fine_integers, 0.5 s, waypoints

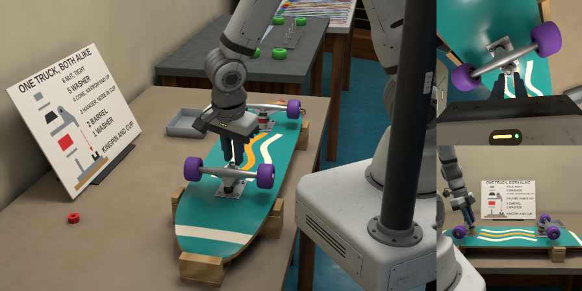R 299 271 965, 20 -16 -97, 85 52 9, 17. Base. Camera -651 718 1489, 83 -36 -43, -41 -91 -3
29884,27126,96539,14284,25039,-544,1710,0,0,0

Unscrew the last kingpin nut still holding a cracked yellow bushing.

29548,27063,95817,22070,18583,711,1010,-8,2,0
